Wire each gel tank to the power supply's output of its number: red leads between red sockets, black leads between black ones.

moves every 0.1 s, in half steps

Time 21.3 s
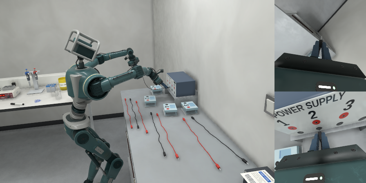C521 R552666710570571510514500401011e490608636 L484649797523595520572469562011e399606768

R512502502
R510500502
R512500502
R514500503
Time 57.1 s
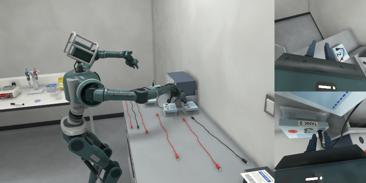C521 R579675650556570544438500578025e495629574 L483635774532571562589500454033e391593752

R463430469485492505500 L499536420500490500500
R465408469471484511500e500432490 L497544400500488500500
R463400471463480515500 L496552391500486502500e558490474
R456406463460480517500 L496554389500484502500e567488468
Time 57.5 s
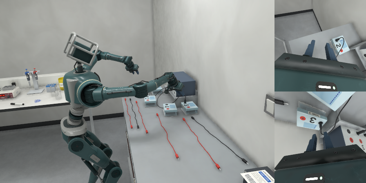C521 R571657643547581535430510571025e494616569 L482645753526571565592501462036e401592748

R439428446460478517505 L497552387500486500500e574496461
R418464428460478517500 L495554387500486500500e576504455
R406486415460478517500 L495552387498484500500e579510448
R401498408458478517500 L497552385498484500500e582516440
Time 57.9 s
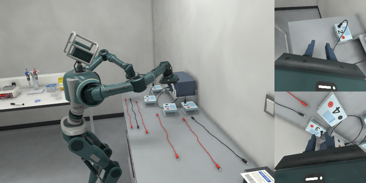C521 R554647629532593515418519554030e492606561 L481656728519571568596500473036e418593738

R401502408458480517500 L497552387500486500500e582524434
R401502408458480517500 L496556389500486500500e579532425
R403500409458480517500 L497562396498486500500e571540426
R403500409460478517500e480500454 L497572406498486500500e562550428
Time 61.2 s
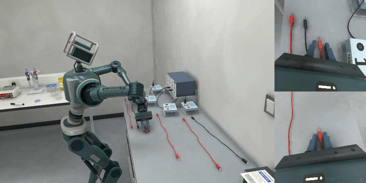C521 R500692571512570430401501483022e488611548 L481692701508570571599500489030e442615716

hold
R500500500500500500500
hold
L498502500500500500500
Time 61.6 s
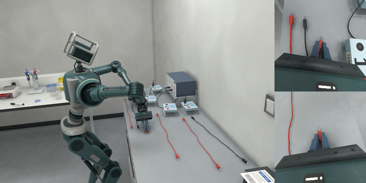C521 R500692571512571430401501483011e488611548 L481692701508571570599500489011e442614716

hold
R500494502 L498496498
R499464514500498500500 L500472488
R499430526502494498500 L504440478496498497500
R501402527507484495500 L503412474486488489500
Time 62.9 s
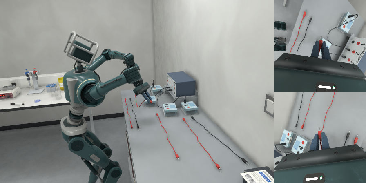C521 R511653608552577463425521438011e484589557 L480636694515592536588471537011e423589731

R536494631514464490500 L439420523472474476500
R536494631514464490500 L432450528473478481500
R536494633514464490500e510502567 L438476525478482486500
R536494631514464492500e506502564 L465492514489490494500
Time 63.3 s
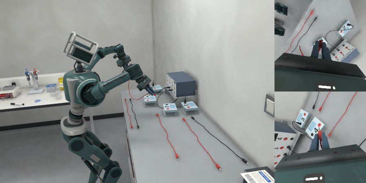C521 R519651637565575486446532422011e487589572 L466624699525594521575467557011e406588744

R536494631516464491500 L489500504
R539496629516464491500 L500502500500498500500
R536494631514464490500
R534492633514464490500
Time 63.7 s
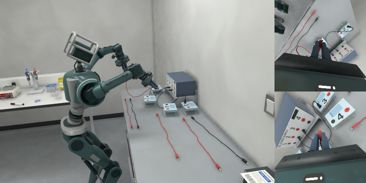C521 R527649665570570512471543415011e489593586 L465623700525595520574467559011e404589745

R534492631514464490500e498526563
R537496629514466490500e494526562
R539502627516466491500
R547516617514466490500
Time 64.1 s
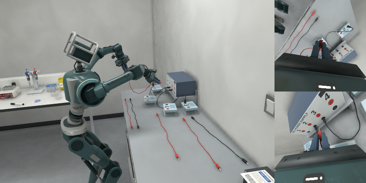C521 R535647694568563537497553415011e488600601 L465623700526595520574467559011e404589745

R553532597512470492500
R550540560509482496500
R542540524
R526526505
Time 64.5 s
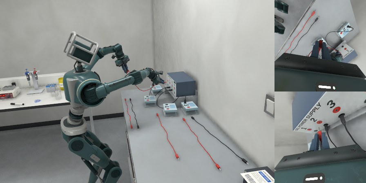C521 R545653708564558550511558419011e487611611 L465624700526595520574467559011e404589745

R508512500
hold
hold
hold
R504500499
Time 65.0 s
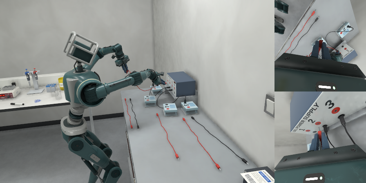C521 R546655709564558550511558419011e487612611 L465623700526595520574467559011e404589745

R508500500
R510500502
R510500502
R510500502
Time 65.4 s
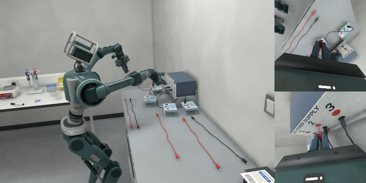C521 R549655709564558550511558419011e486613612 L465623700526595520574467559011e404589745

R510500502
R508502501
R506502501
R506504503
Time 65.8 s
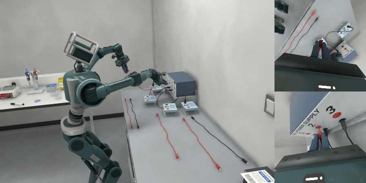C521 R550656709564558550511558419011e486614613 L465623700526595520574467559011e404589745

R505504505
R503504505
R506504503
R508504501
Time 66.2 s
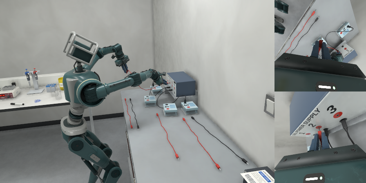C521 R551656710565558550511558419011e485615614 L465623700526594520574467559011e404589745

R512504500
R516504501
R514504501
R514504501
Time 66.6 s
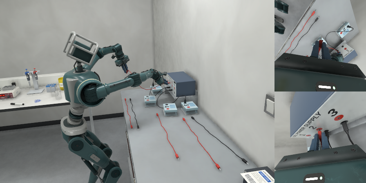C521 R552656710565557550511558419011e485616615 L465623700526595520574467559011e404589745

R514504501
R518504499
R522504500500502498500
R524502501
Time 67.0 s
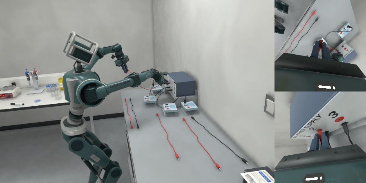C521 R554656710564558550511558419011e484617617 L465623700526594520574467559011e404589745

R522502500
R527502499
R531502500501504496500
R504506503500500500500
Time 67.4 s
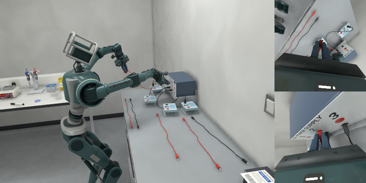C521 R554656710564558550511558419011e483618618 L464623700526594521574467559011e404589745

R504504501500502498500
R506504501
hold
hold
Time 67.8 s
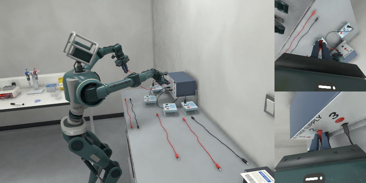C521 R554656710565558550511558419011e484617617 L465623700526594520574467559011e404589745

hold
R504502499501502496500
R502502498
hold
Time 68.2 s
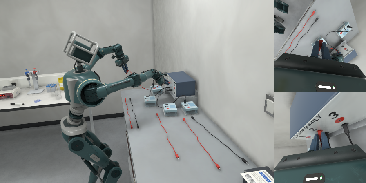C521 R554656710566557550512558419011e484617616 L465623700526595520574467559011e404589745

hold
hold
R500500498500502500514
hold
R500500500
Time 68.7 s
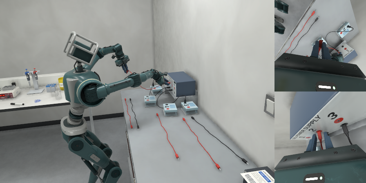C521 R554656710566557549511558419025e484617616 L465623700526595520574467559011e404589745

hold
R491492494 L505484505496498497500
R473476481 L518454512491496494500
R463452471 L541444530485492491500
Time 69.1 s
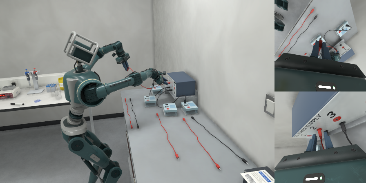C521 R552654708566557549511558419025e486614612 L467619701527595517572468561011e403588745

R462428466 L573460556482490488500
R467422457e511438441 L593482577480490486500e507520507
R471432440e510440425 L600494584479490484500e513522505
R475446428500498500505 L601496582481490484500e523522498
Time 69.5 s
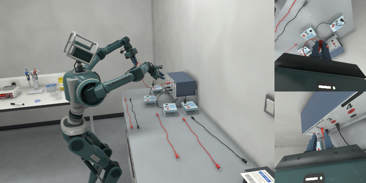C521 R544638698566557549511558419025e489601598 L486613716535594504564473571011e406592746

R480462433 L601498580480490486500e532522490
R487478453 L601502582480488486500e542520481
R494492480 L601506582481488484500e552518473
L595522579481488484500e552524471
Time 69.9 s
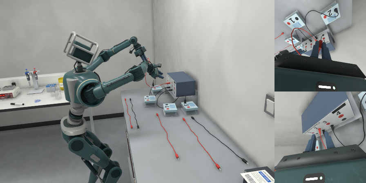C521 R541633688566557550511558419030e490597587 L510614736545589491555480581011e415596741

L586548571481490484500e554534474
L569580554480490486500e539552487
L547606531478488486500e503568517
L526620513478488486500
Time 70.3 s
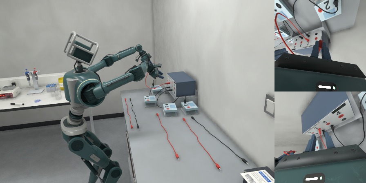C521 R541633688566557550511558419030e490597587 L523633746555581482546489588011e423606739

L509624504478490486500
L503624496478490486500
L503622496480490486500
L502608498485494491500e475558512
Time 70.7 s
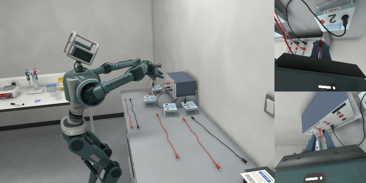C521 R541633688566557550511558419030e490597587 L524660746565572474539499592011e415625747

L500582498493498497500e491538502
L498550500
L500520500
hold
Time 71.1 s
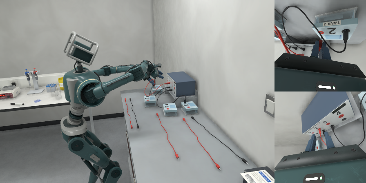C521 R541633688566557550511558419030e490597587 L524669746565571473538500592011e414631747

L500500498
hold
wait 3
L498500498
hold
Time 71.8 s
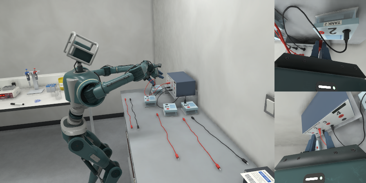C521 R541633688566557550511558419030e490597587 L524669745565571473538500592011e414631747

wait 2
L500502500
L500506500
L500510498
L498510498
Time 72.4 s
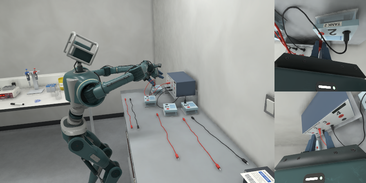C521 R541633688566557550511558419030e490597587 L524671745565571473538500592011e414632747

L498510498
L498510500
L500508498
L502506498
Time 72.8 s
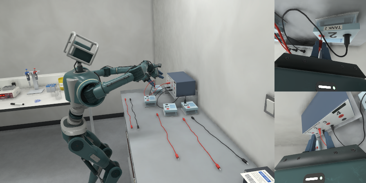C521 R541633688566557550511558419030e490597587 L524673745565571473538500592011e414633747

L504506499
L506506499
L506504499
L504504499
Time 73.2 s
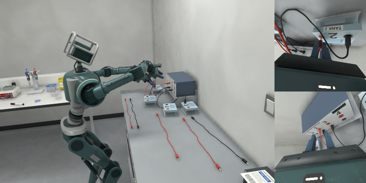C521 R541633688566557550511558419030e490597587 L525674744565571473538500592011e415633747

L502504498
L502508500
L500512500
L500514500
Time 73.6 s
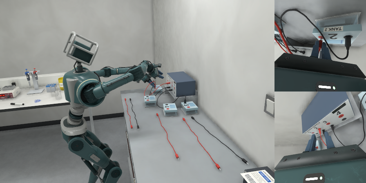C521 R540633688566557550511558419030e490597587 L525674744565571473538500592011e415634747

L500518500
L500520502
L498518502
R502500500 L498522502
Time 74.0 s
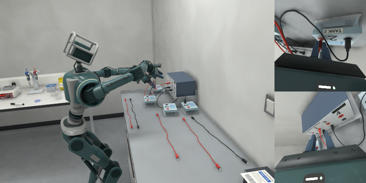C521 R540633687566557550511558419030e490597587 L525676744566570473538500592011e415635747

L498526502501500504500
L498530502503500507500
L498534502
L496538501
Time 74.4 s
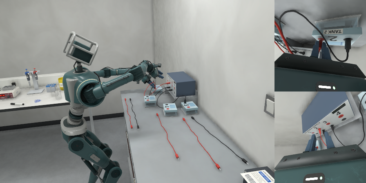C521 R540632687566557550511558419030e490597587 L525676744567570473538499592011e415635747

L495542503
L495540503502500509500
L495544503
L495550503
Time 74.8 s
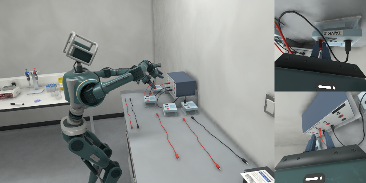C521 R540632687566556550511558419030e490597587 L525677744567569473538499593011e415636746

L493554503502500511500
L504506503500500502500
hold
hold
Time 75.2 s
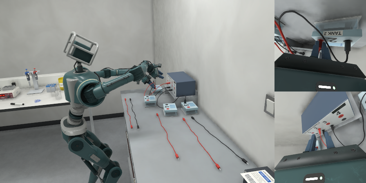C521 R541633688566557550511558419030e490597587 L525677744566569472538501592011e415636746

hold
hold
hold
L504502503
L504500503
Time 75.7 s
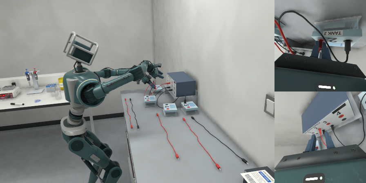C521 R541633687566557550511558419030e490597587 L525677744566570472538500592011e415636746

hold
hold
L500500500500500500500
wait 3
L500500500500500500514
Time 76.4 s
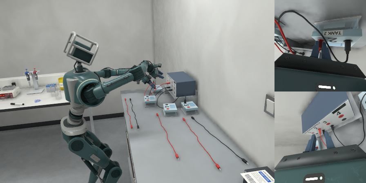C521 R541633688566557550511558419030e490597587 L525677744566570472538500592011e415636746

hold
hold
hold
R503504486498504502500 L493492503
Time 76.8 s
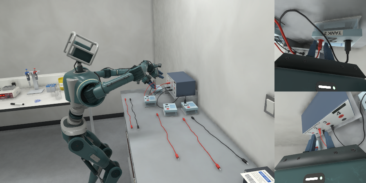C521 R541633688566557550511558419030e490597587 L525677744566570472538500592025e415636746

R505514450491516504500 L475474512502500500500
R508524412486528508500 L462450517509504506500
R512532384482536509500 L458426517521512516500
R515538366478542510500e496486457 L465408514530518526500
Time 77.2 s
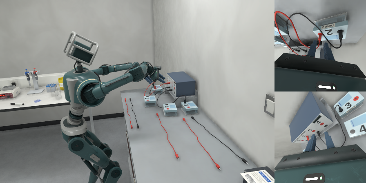C521 R543639666571565527489548413030e490595580 L517664748559578477544493590025e410629750

R514538360475544512500e494484458 L476402510533518531500
R511534368477542512500e495490462 L482402499533518531511
R507530385480538510500 L475406479533520531500
R504524413484528507500 L465420459533520531500
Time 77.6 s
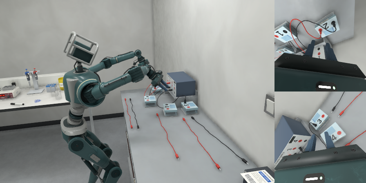C521 R545646640568573495460533415030e489593571 L511643746537593492559483579036e418612745

R502512458491514502500 L453446436533518531500e512440478
R500502488 L447472425531516530500
R500500500 L452488432526514525500
L465496451519512518500
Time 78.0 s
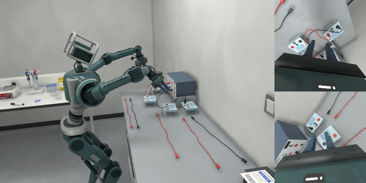C521 R545647636568573491456531415030e489594570 L502637733519598509570480568036e420602741

L482500474508506510500
hold
hold
hold
hold
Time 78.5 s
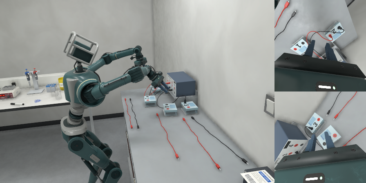C521 R545647636568573491456530415030e489594570 L499637730515598512573480566036e420601740

hold
B499496493
B498489478
B496481462
